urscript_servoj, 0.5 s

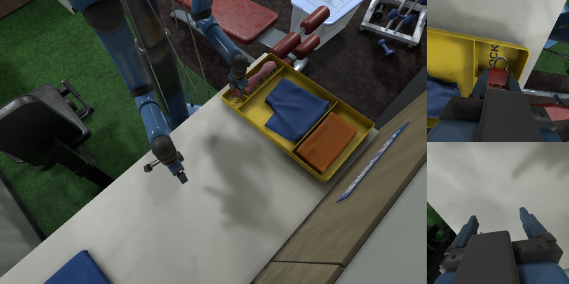R joints 21 -3 112 2 -103 -103, 410 -337 158, 11 0 -99, 98 -14 10, 94. L joints -13 -24 113 0 -89 -77, 279 171 65, 0 0 -100, -100 0 0, 39. Torso joints 812. Base. Camera 783 -437 1206, -31 26 -91, 70 71 -4
servoj([0.3746, -0.0548, 1.9580, 0.0359, -1.8036, -1.7910]) # right
rq_move(0) # right
servoj([-0.2225, -0.4167, 1.9761, -0.0033, -1.5592, -1.3511]) # left
rq_move(148) # left
set_torso([0.812])
set_base([0.000, 0.000, 0.0000])

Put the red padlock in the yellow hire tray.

servoj([-0.2184, -0.3984, 1.8560, -0.0032, -1.4578, -1.3541]) # left
rq_move(175) # left
